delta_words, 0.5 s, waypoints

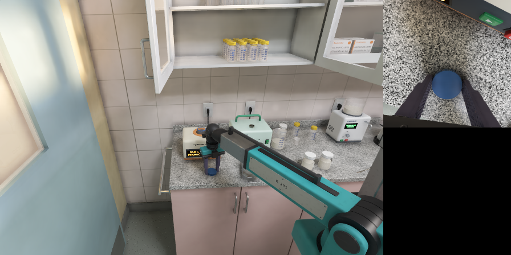R 97 790 936, 0 100 0, 95 0 31, 57. Camera 804, -1 47 88, 100 2 0

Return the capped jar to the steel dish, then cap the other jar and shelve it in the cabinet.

R up 16 away 1 close 12
